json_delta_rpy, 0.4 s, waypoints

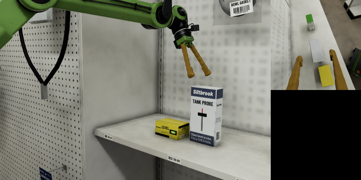R 466 -848 269, -36 -34 -87, -68 73 0, 96. Camera -648 -596 373, 99 0 -15, 0 -100 0

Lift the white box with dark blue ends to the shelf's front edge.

{"arm": {"position": {"x": -17.8, "y": -11.7, "z": -25.2}, "rotation": {"roll": 0.0, "pitch": 0.1, "yaw": 1.0}, "grip": 0.96}}
